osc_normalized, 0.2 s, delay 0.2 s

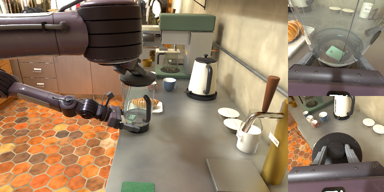R 630 -108 258, 79 14 -60, 17 -99 0, 49. L 624 -101 24, 77 -51 -38, -56 -83 0, 100. Camera 110 -706 513, 62 67 -41, 74 -68 2

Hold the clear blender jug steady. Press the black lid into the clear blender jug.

[0.005, 0.003, -0.057, 0.000, 0.000, 0.000, 0.28, 0.000, 0.000, 0.000, 0.000, 0.000, 0.000, -0.64]
